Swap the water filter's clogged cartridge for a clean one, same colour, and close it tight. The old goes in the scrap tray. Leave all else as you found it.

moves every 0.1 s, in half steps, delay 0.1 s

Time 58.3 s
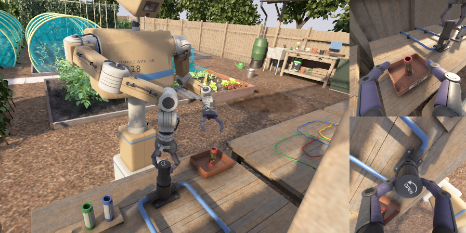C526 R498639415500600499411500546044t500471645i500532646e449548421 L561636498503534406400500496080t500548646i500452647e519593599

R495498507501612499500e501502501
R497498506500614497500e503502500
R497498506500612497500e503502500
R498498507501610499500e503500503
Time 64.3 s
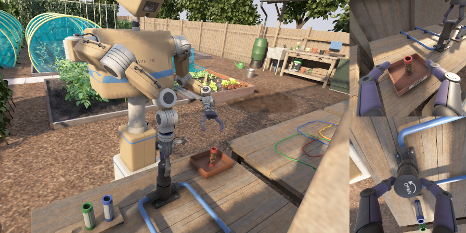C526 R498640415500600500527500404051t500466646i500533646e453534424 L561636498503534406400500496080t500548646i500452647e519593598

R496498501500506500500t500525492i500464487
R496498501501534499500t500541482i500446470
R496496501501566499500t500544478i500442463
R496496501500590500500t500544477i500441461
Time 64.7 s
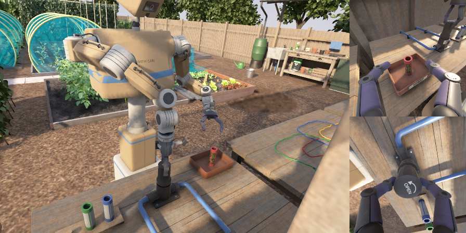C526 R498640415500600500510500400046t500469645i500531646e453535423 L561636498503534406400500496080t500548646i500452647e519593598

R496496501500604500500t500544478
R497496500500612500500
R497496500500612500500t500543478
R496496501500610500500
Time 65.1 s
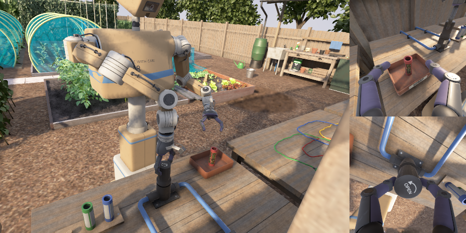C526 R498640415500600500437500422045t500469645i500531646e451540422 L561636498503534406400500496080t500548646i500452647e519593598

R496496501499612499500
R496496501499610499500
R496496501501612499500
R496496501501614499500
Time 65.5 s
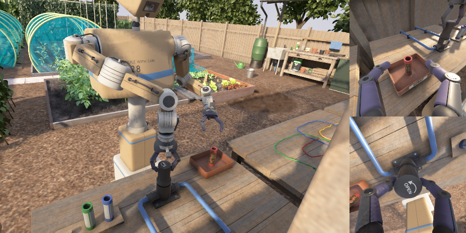C526 R498640415500600500400500496045t500469645i500531646e450544421 L561636498503534406400500496080t500548646i500452647e519593599

R496496501500610500500
R496496501500612500500
R496496501499612499500e499504501
R496496501499612499500
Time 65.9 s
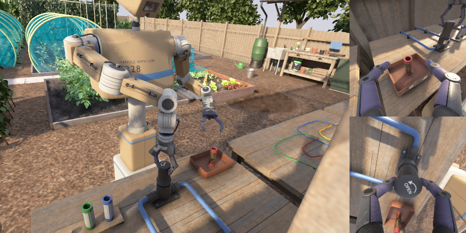C526 R498640415500600500431500572045t500469645i500531646e449549421 L561636498503534406400500496080t500548646i500452647e519593599

R496496501501610499500
R497496503501614499500
R497496503499612499500
R497496503499614499500
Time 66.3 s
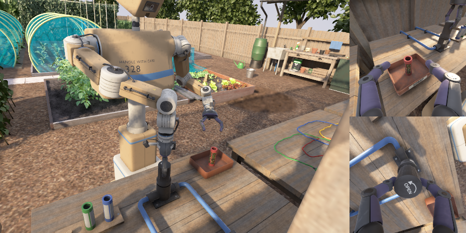C526 R498640415500600500507500600045t500469645i500531646e449551421 L561636498503534406400500496080t500548646i500452647e519593599

R497496503500612500500
R497496503500614500500e505500506
R497496503500610500500
R497496500500610500500e504496504
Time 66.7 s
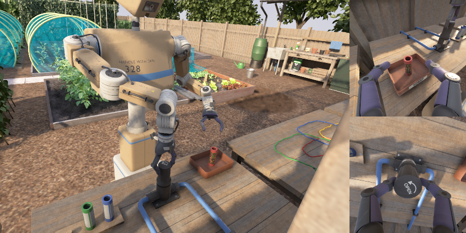C526 R497641415500600500579500561045t500469645i500531646e448554422 L561636498503534406400500496080t500548646i500452647e519593599

R497496500500612500500
R497496500499612499500e506496500
R497496500500612500500
R497496500500612500500e504498504
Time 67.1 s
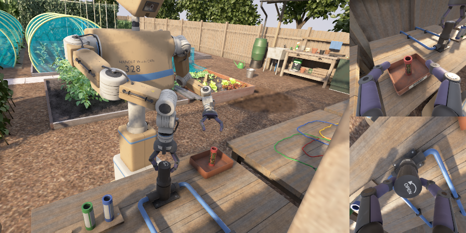C526 R498641415500600500598500482045t500469645i500531646e448554422 L561636499503534406400500496080t500548646i500452647e519593598

R497496500500614500500
R497496500500612500500e501502504
R497496500500612500500t500534486i500451475
R497496500500598500500t500512497i500481495
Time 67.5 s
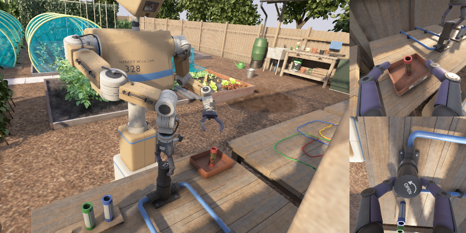C526 R498641415500600500552500415045t500469645i500531646e448554422 L561636498503534406400500496080t500548646i500452647e519593598

R496496501500582500500t500499500i500501500
R496496501500548500500t500497500i500503500
Rt500496500i500504500
Rt500493500i500507500
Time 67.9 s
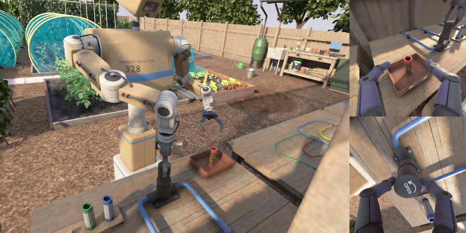C526 R498641415500600500506500400051t500466645i500534646e448556423 L561636498503534406400500496080t500548646i500452647e519593598

hold
Rt500497501i500504501
R496498501500494500500
R496498501500462500500
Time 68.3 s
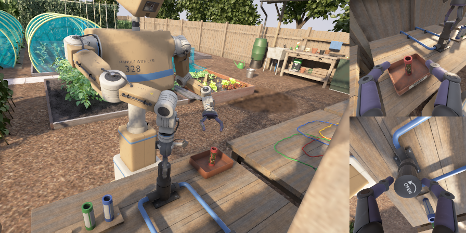C526 R498641415500600500507500400063t500460646i500540647e448556423 L561636499503534406400500496080t500548646i500452647e519593598

R496496501500424500500i500499500
R496496501500398500500
R496498501500388500500
R497498500500382500500
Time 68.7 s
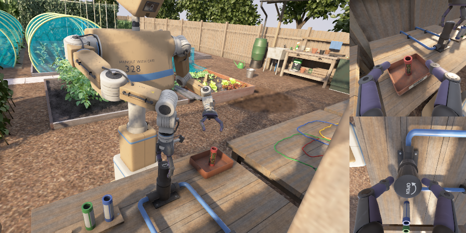C526 R498641415500600500562500422062t500461646i500539647e449555423 L561636498503534406400500496080t500548646i500452647e519593598

R497496500500384500500e503476497
R496496501501380499500
R494498500500382500500
R496498501500384500500
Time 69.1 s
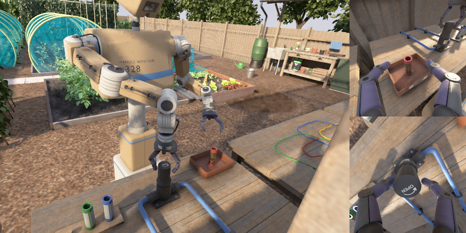C526 R498641415500600500600500498062t500461646i500539647e449551421 L561636499503534406400500496080t500548646i500452647e519593598

R496496501500382500500
R496496501500382500500
R497496500500384500500
R496498501500380500500
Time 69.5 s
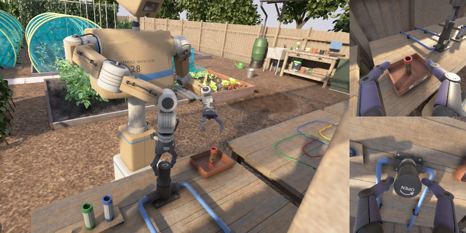C526 R498641415500600500565500576062t500461646i500539647e449547421 L561636498503534406400500496080t500548646i500452647e519593598

R496498501500382500500e513476505
R496496501500384500500
R496496501500384500500
R496498501500384500500e507496505
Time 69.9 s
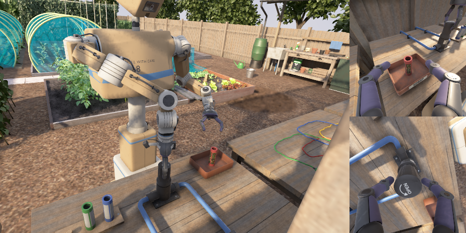C526 R498641415500600500481500598062t500461646i500539647e451542421 L561636499503534406400500496080t500548646i500452647e519593598

R497498500499382499500
R496498501500380500500e503504503
R497496503500380500500e503506503
R496498501500382500500e500504503
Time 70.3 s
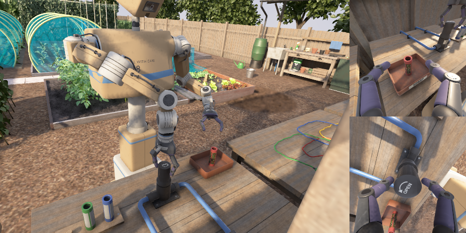C526 R498641415500600500412500547062t500461646i500539647e451540422 L561636498503534406400500496080t500548646i500452647e519593598

R497498500500384500500e501500504
R497498500500380500500e504502504
R496496501499384499500e501502499
R496496501499382499500e500498500
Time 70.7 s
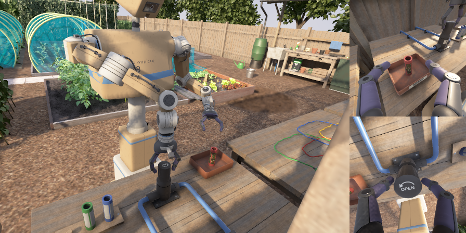C526 R498641415500600500408500461062t500461646i500539647e452540422 L561636499503534406400500496080t500548646i500452647e519593599

R496498501500382500500e506500503
R497498500500380500500
R499498501500384500500e507492507
R496496501500398500500
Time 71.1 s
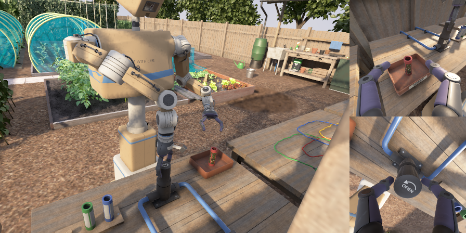C526 R498641415500600500471500404062t500461646i500539647e452539422 L561636498503534406400500496080t500548646i500452647e519593598

R496496501500416500500t500505500i500495500
R496498501500444500500
R497496500500472500500t500505500i500495500
Rt500505500i500495500
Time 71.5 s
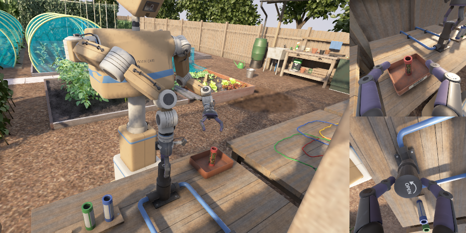C526 R498641416500600500525500403054t500465646i500535647e453537423 L561636499503534406400500496080t500548646i500452647e519593598

Rt500505500i500495500
Rt500502500i500494500
Rt500508498i500487497
R496498501500506500500t500526491i500463485
R496498501500534500500t500541481i500445468
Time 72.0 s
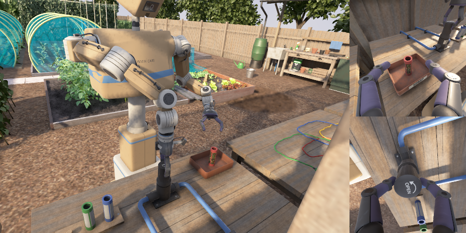C526 R498640415500600500526500404049t500467646i500532647e453536423 L561636498503534406400500496080t500548646i500452647e519593598

R496498501500566500500t500544477i500441461
R497498500499590499500t500544477i500441461
R497496500499610499500
R496496498501614499500
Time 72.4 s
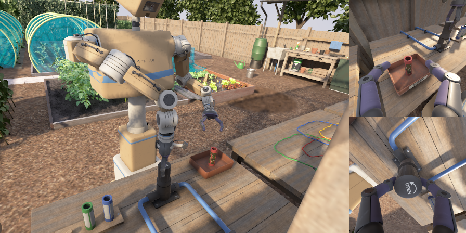C526 R498641416500600500482500402045t500470645i500531646e452539422 L561636499503534406400500496080t500548646i500452647e519593598

R496496498501614499500
R494496500500616500500
R496496501500616500500
R496496501500616500500
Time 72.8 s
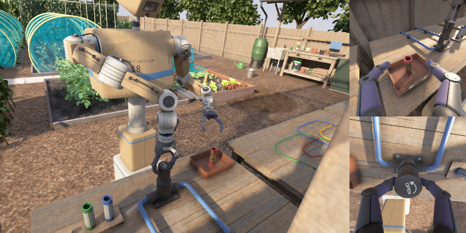C526 R498641415500600500414500449045t500470645i500531646e450544421 L561636498503534406400500496080t500548646i500452647e519593598

R496496501500614500500
R496496501499616499500
R496496501499618499500
R496496501501614499500
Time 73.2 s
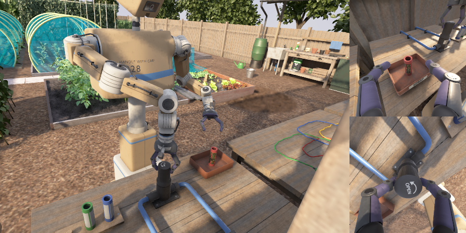C526 R498641415500600500406500534045t500470645i500531646e450549421 L561636498503534406400500496080t500548646i500452647e519593598

R496496501501612499500
R496496501499616499500
R497496503499616499500
R497496503500618500500
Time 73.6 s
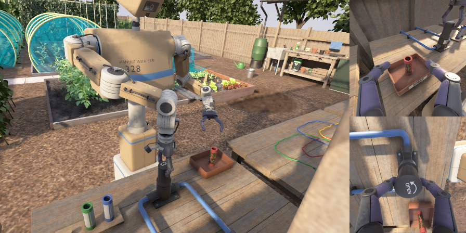C526 R498641415500600500464500593045t500470645i500531646e449553422 L561636498503534406400500496080t500548646i500452647e519593598

R497496503500616500500e503500506
R497496503499616499500
R497496503499616499500e503498500
R497496503500616500500
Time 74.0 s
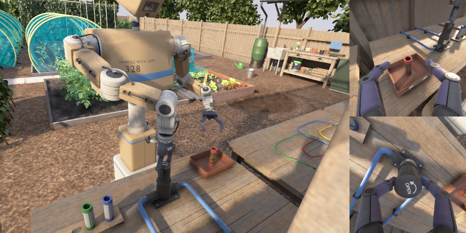C526 R497641415500600500549500587045t500470645i500531646e448554422 L561636498503534406400500496080t500548646i500452647e519593598

R499496501500616500500e505496506
R499496501499616499500
R499496501499616499500e501498501
R497496500500618500500
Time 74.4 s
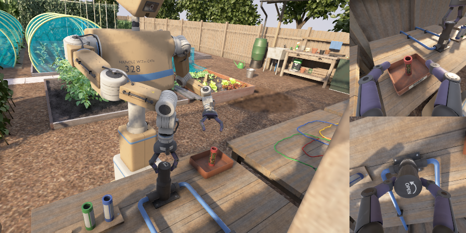C526 R497641415500600500598500519045t500470645i500531646e448555422 L561636499503534406400500496080t500548646i500452647e519593598

R497496500500618500500e506494503
R497496500500616500500
R497496500500612500500e503496503
R497496500500588500500
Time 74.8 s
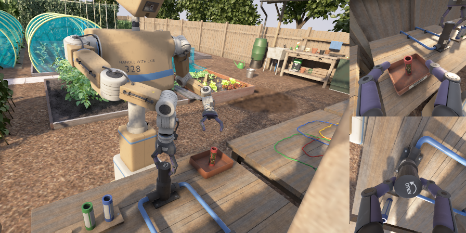C526 R497641416500600500577500437045t500470645i500531646e449555423 L561636499503534406400500496080t500548646i500452647e519593598

R497496500499560499500
R497496500499530499500
hold
hold
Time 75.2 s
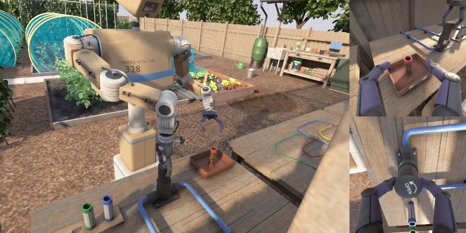C526 R498641416500600500542499409045t500470645i500531646e448555422 L561636499503534406400500496080t500548646i500452647e519593599

hold
R493494498500500500500t500534486i500451475
R493488498500494500500t500512497i500481495
R493468498500490500500t500499500i500501500
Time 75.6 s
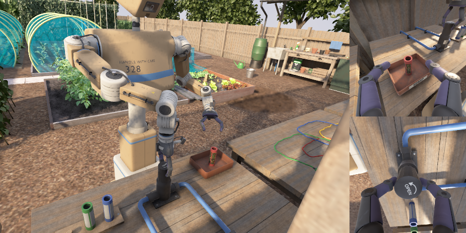C526 R498641416500600500541500409045t500470645i500531646e448555422 L561636499503534406400500496080t500548646i500452647e519593599

R493444498500486500500t500497500i500503500e499458484
R493424498500478500500t500496500i500504500e498438480
R490420501500470500500t500484500i500517500e497432479
R479426503501468501500t500472500i500527500e484438477
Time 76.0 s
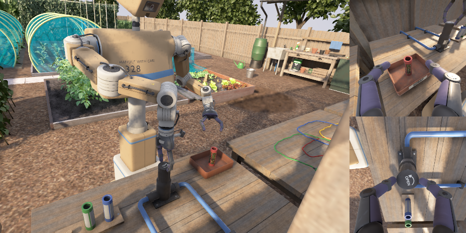C526 R498632415501600500551499414051t500466645i500534647e447548419 L561636499503534406400500496080t500548646i500452647e519593599

R464432506501470501500t500473500i500526499e473438471
R449436512500474500500t500484500i500517499e458436463
R436446516501478501500t500494500e450446464
R439456516501482501500e458454476
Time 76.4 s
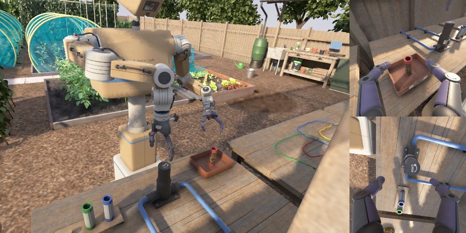C526 R492617417501600499569499428106t500438646i500560647e440534411 L561636498503534406400500497080t500548646i500452647e519592598

R450466514501486501500e465458483
R467476509501490501500e479466492
R479486503501494501500e489482497
R490492501e499490501
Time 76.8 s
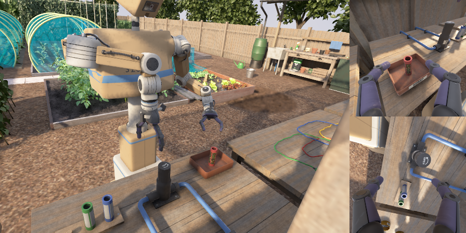C526 R481610419501600499577499436110t500436646i500563646e432525407 L561636499503534406400500496080t500548646i500452647e519593598

hold
hold
hold
hold
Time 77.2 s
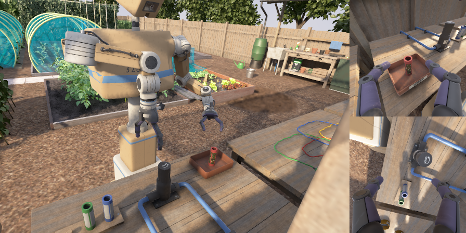C526 R480609419500600500577500436110t500436646i500563646e431523407 L561636498503534406400500496080t500548646i500452647e519593598

hold
hold
hold
hold
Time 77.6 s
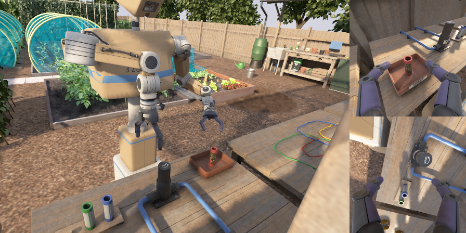C526 R480609419500600500577500436110t500436646i500563646e431523407 L561636498503534406400500496080t500548646i500452647e519593598

hold
hold
hold
hold
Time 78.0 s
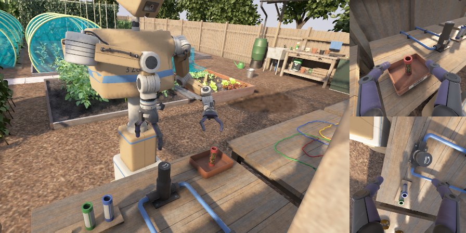C526 R480609419500600500577500436110t500436646i500563646e431523407 L561636498503534406400500496080t500548646i500452647e519593598

done
